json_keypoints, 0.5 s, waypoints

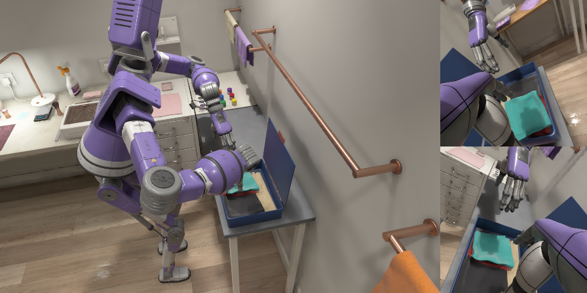R 379 -255 916, -5 0 -100, 32 95 -1, 96, tips 15 -12 123, 21 104 125, 4 106 126, -13 107 122. L 338 -42 909, -1 0 -100, -30 95 0, 96, tips 15 12 123, 21 -105 124, 4 -106 125, -12 -106 122. Base. Camera 217 -1031 1757, 9 75 -65, 98 -17 -6
{"right": {"points": [385.1, -255.1, 1036.0, 360.9, -309.8, 917.0, 398.1, -200.0, 915.4], "thumb": [15.4, -11.7, 123.2], "index": [21.1, 104.4, 124.7], "middle": [3.7, 106.3, 125.6], "ring": [-12.6, 106.5, 122.0]}, "left": {"points": [338.9, -41.2, 1028.6, 320.8, 13.7, 908.5, 355.6, -96.9, 908.7], "thumb": [15.0, 11.9, 123.0], "index": [21.3, -105.4, 124.0], "middle": [3.7, -106.1, 125.4], "ring": [-12.5, -106.4, 122.0]}, "base": [0.0, 0.0, 0.000]}

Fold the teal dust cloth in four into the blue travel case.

{"right": {"points": [378.8, -255.2, 1042.4, 352.4, -309.6, 923.6, 392.2, -200.7, 921.5], "thumb": [15.3, -12.1, 123.4], "index": [21.0, 105.4, 124.6], "middle": [3.7, 106.5, 125.6], "ring": [-12.5, 106.1, 122.0]}, "left": {"points": [338.2, 1.4, 1035.4, 318.5, 56.5, 915.6, 357.3, -52.8, 915.1], "thumb": [15.0, 12.2, 122.9], "index": [21.2, -105.1, 123.8], "middle": [3.8, -105.9, 124.7], "ring": [-12.4, -106.8, 122.0]}, "base": [0.0, 0.1, 0.000]}
